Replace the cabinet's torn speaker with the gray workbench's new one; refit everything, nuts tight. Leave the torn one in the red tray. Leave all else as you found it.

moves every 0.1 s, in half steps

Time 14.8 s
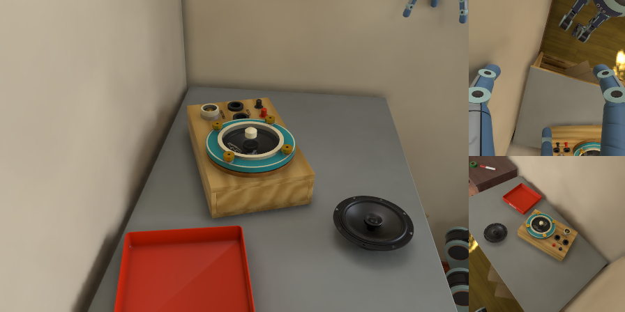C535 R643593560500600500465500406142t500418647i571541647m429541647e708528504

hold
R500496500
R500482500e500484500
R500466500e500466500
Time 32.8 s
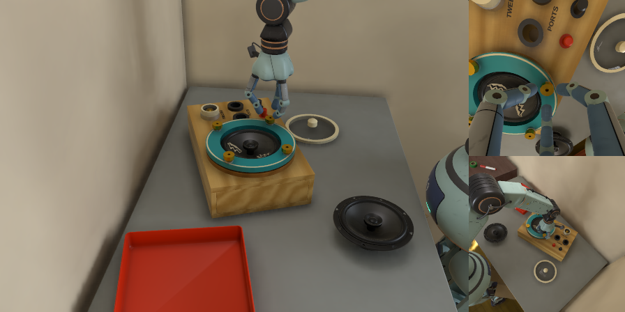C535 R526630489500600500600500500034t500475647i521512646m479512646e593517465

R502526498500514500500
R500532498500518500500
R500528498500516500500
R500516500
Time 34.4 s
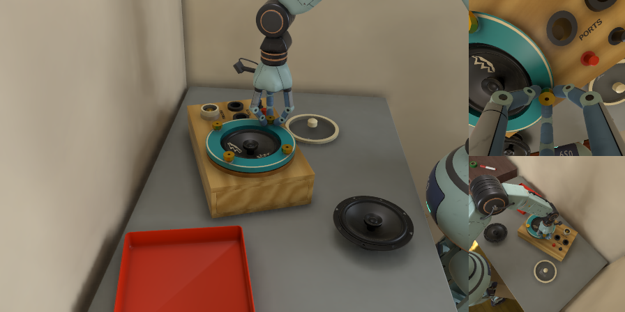C535 R527637488500600500580500559020t500482647i516510647m485509647e590520466

R500500500500384500500t500515493i483489490m516491490
R500500500500384500500t500514494
R500498500500384500500i485489491
R500498500500382500500m514491492
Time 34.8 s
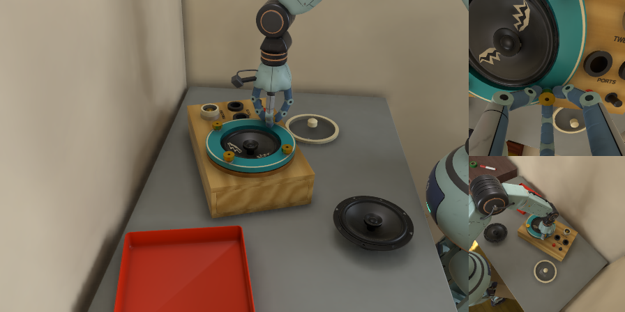C535 R527637488500600500505500600018t500483646i515510646m486509646e590520466

R500498500500382500500
R500498500500380500500
R500498500500384500500
R500498500500384500500
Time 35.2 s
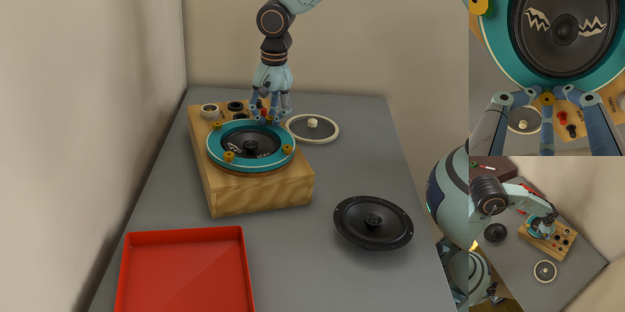C535 R527637488500600500425500566018t500483647i515510646m486509646e590520466

R500498500500382500500
R500498498500382500500
R500498498500380500500
R500498500500384500500
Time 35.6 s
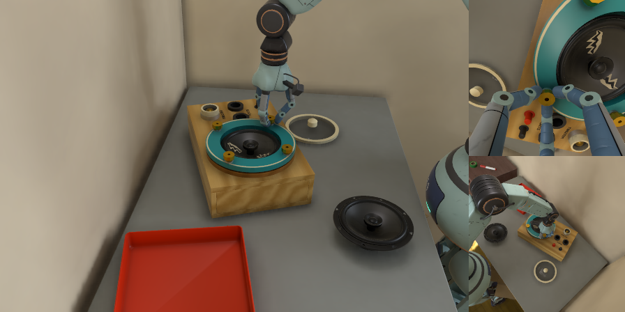C535 R526637488500600500402500483018t500483647i515510646m485509646e590520466

R500498500500382500500
R500498500500384500500
R500498500500384500500
R500498500502382500500
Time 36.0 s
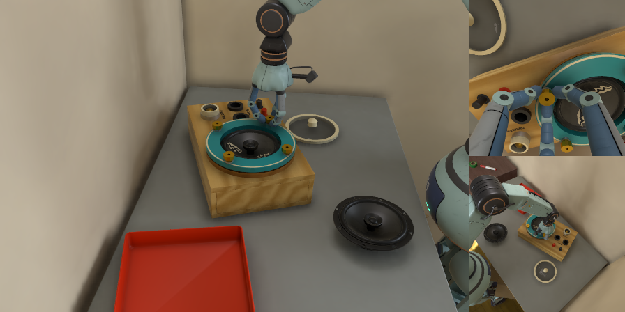C535 R526637488500600500451500413018t500483647i515510646m486509646e590520466

R500498500502380500500
R500498498500384500500
R500498500500382500500
R502498500500384500500
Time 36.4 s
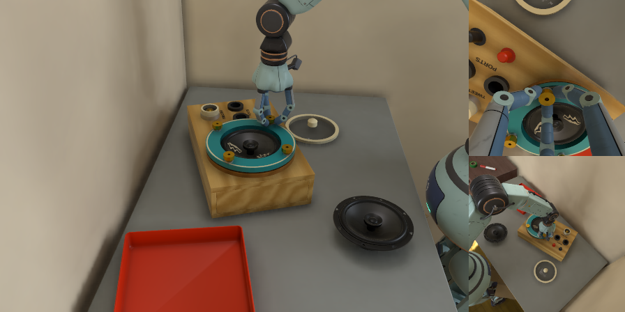C535 R526637488500600500538500408018t500483647i515510646m486509646e590520466

R500498500500384500500i486488491m514490491
R500498500500392500500
R500498500500434500500
R500498500500476500500
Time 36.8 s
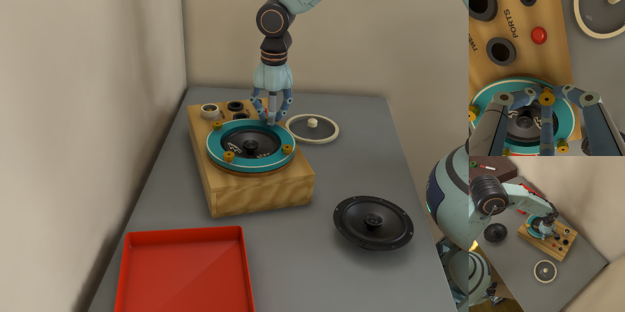C535 R527637488500600500585500448018t500483647i515509646m486509646e590520466

R500498500500496500500t500512494i488490493m512491493
Rt500510496i491492495m509493495
Rt500507497i493494496m507494496
R500500500500506500500t500503499i497498499m503498499
R500500500500516500500t500499500i501500500m499500500
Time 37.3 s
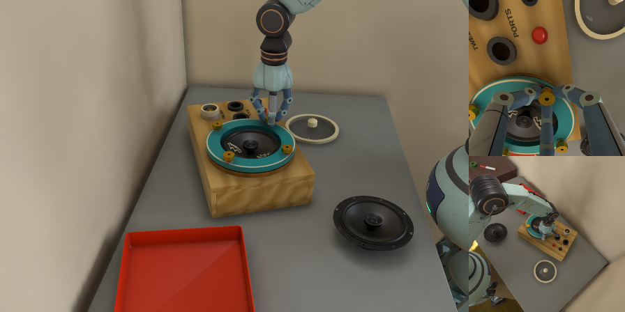C535 R526637488500600500585500447020t500483647i516510646m485509646e590520466

R500500500500556500500t500497500i502501500m498501500
R500500500500596500500t500495500i504502500m496502500
R500500500500614500500
R500500500500616500500i501501500
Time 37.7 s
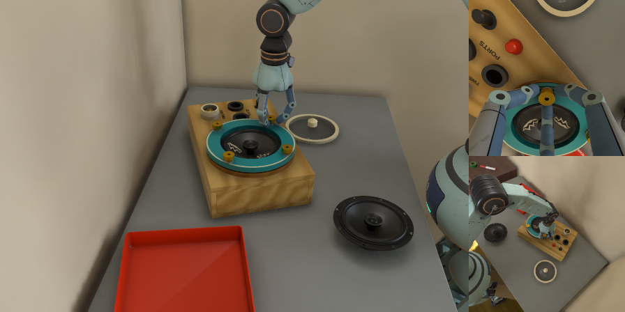C535 R526636488500600500539500408028t500478647i519511647m482511647e590520466

R500500500500618500500i501500500
R500500500500618500500m499500500
R500500500500620500500i501500500
R500500500498616500500
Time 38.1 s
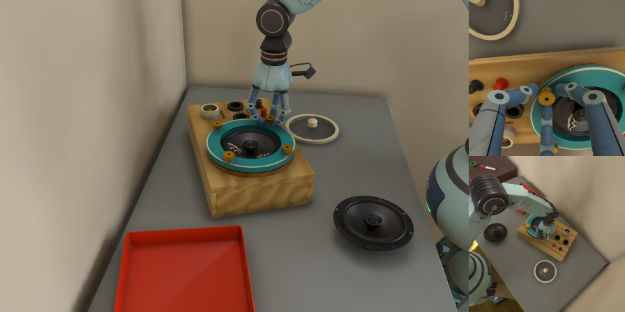C535 R527636488500600500452500413030t500477647i520512647m480511647e590520466

R500500500498618500500
R500500500500618500500
R500498500500616500500
R500498500500618500500
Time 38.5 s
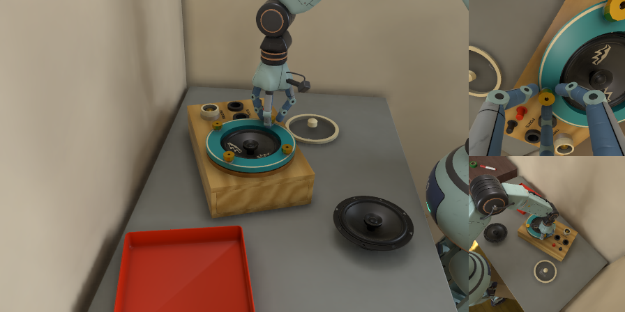C535 R526636488500600500401500483030t500477647i520512647m480511647e590520466

R500500500500618500500
R500500500500618500500
R500500500500616500500
R500500500500618500500
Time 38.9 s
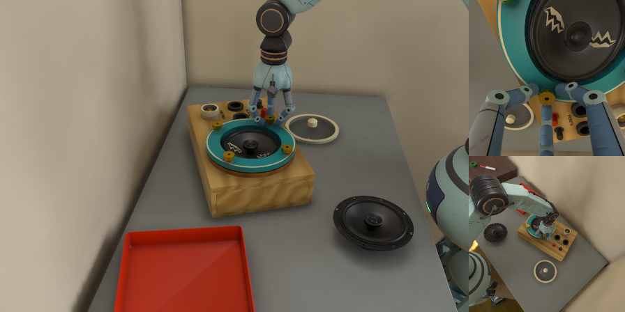C535 R526636488500600500425500567030t500477647i520512647m480511647e590520466

R500500500500616500500
R500500500500616500500
R502500500500618500500
R502500500500618500500
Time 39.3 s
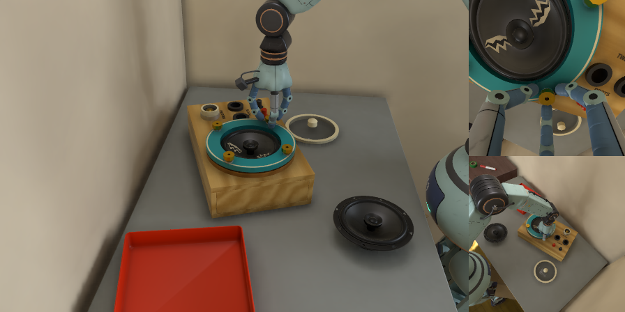C535 R527636488500600500505500600030t500477647i520512647m480511647e590520466

R500500500500618500500
R500500500500618500500
R500500500500616500500
R500498500500616500500
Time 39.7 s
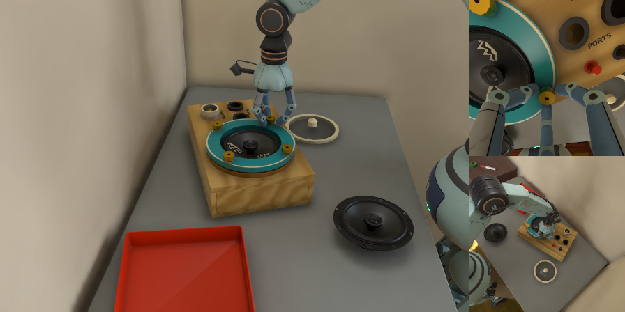C535 R527636488500600500581500558030t500477647i520512647m480511647e590520466

R500498500500616500500
R500500500502610500500
R500500500502568500500
R500500500500526500500
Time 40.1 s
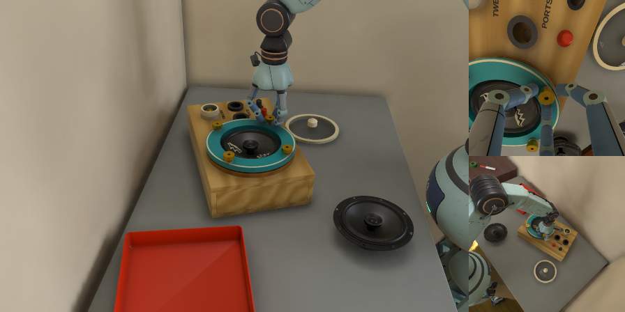C535 R527636488500600500599500489030t500477647i520512647m480511647e590520466

hold
hold
R500500500500498500500t500506499i496497500m504498500
R500500498500496500500
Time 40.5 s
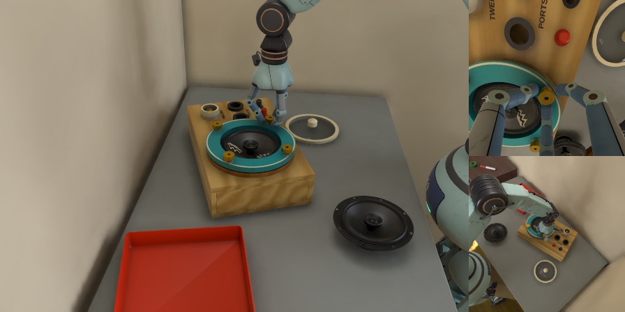C535 R527636488500600500599500487028t500478647i520511647m481511647e590520466

R500500500500492500500t500506500i495497500m504498500
R500500500500480500500t500499500i495498500m505497500
R500500500500444500500t500499500i495497500m501500500
R500500500500404500500t500505498i496497498m505498498
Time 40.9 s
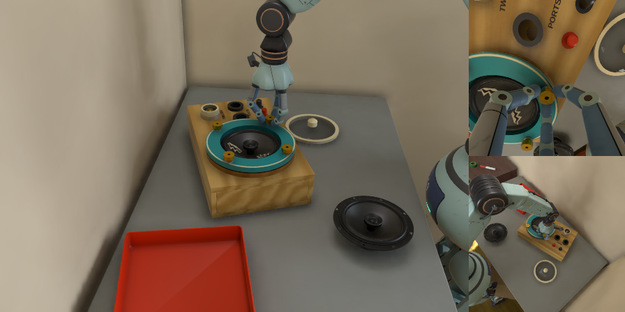C535 R527636488500600500600500510022t500480647i515510648m484509647e590520466

R500500500500388500500t500509497i492494495m509495495
R498502500500384500500t500512495i488492492m512493493
R500500498500382500500
R500500498500384500500
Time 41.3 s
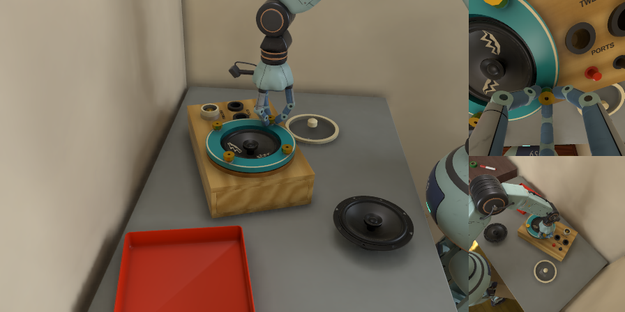C535 R527636488500600500556500583018t500483646i514510646m486509646e590520466

R500500500500384500500i489491493
R500500500500384500500
R500500498500384500500
R500500498500384500500
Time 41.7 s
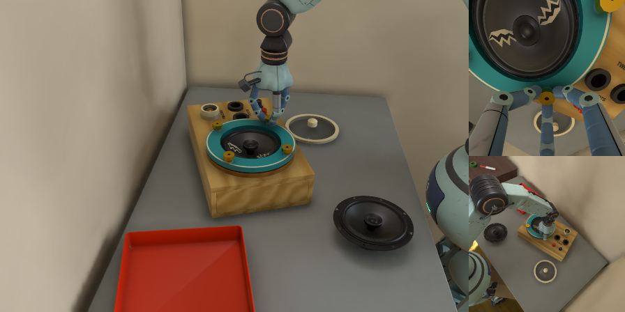C535 R527636488500600500471500596018t500483646i514510646m486509646e590519466

R500500500500382500500
R500500500500384500500
R500500498500382498500
R500500498500384498500
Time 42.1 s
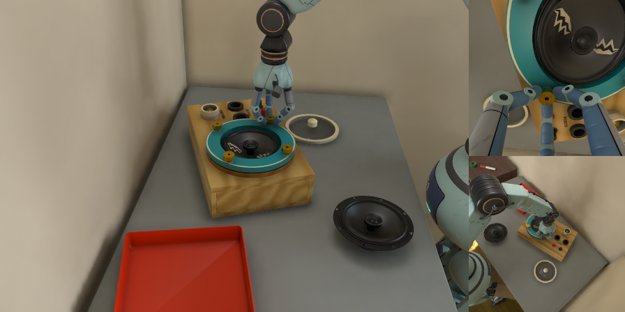C535 R526636488500600500407500538018t500483646i514510646m485509646e590520466

R500500500500384500500
R502500500500382500500
R502500500500382500500
R500500500500382500500
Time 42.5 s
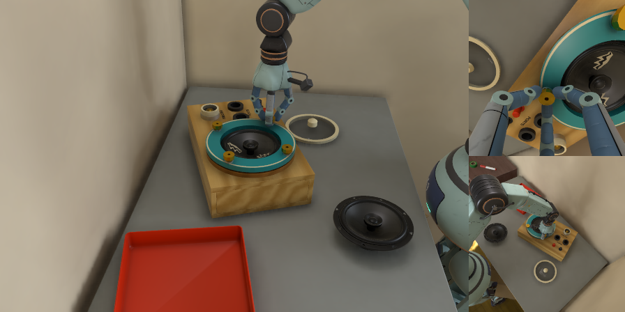C535 R526636488500600500412500452018t500483646i514510646m485509646e590520466

R500500500500382500500
R500500500500382500500
R500500500500382500500i490491494
R500500500500384500500
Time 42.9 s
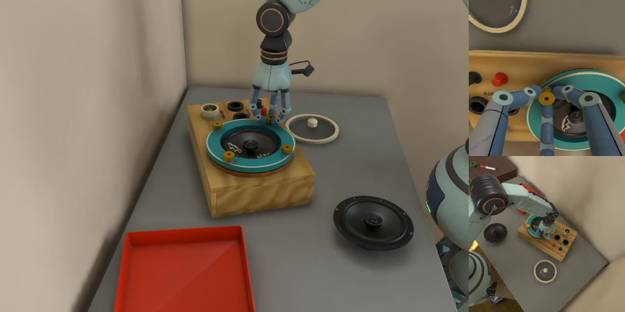C535 R526636488500600500484500401018t500483646i514510646m485509646e590520466

R500500500500384500500
R500500500500382500500
R500500500500384500500
R500500500500392500500
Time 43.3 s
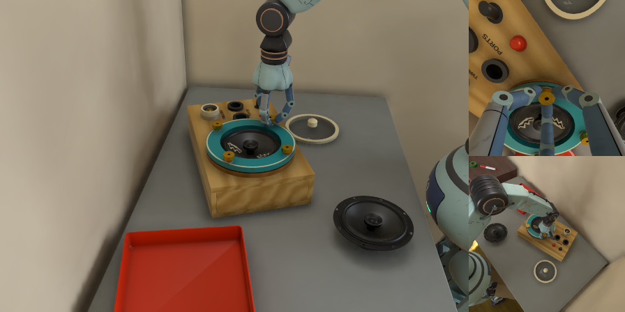C535 R527636488500600500566500425018t500483646i514510646m485509646e590520466

R500500500500432500500
R500500500500476500500
Rt500509496i493492496m510495495
Rt500508497i495493497m508496497
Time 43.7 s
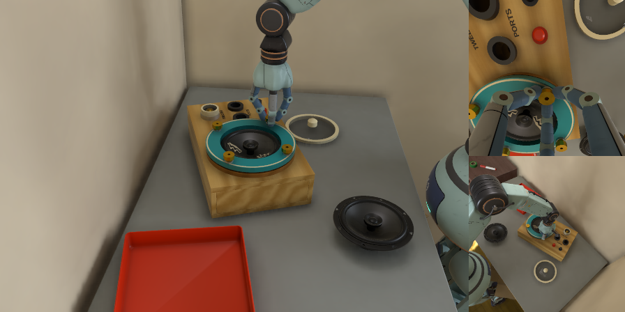C535 R527636488500600500585500448018t500483646i514510646m486509646e590520466

Rt500506498i496495498m506497498
R500500500500504500500t500502499i498498499m502498499
R500500500500516500500t500499500i500501500m499500500
R500502500500556500500t500497500i502502500m497501500
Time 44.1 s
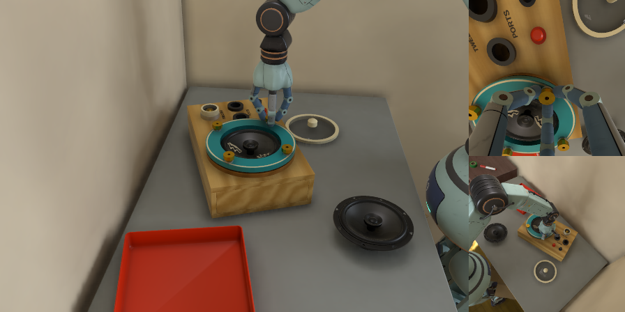C535 R527636488500600500582500443021t500482647i515510647m485510647e590520466

R500502500500596500500t500496499i503502499m496502499
R500500500500612500500i503502499
R500500500500616500500t500498500m498501500
R500500500500620500500i502500500m498500500
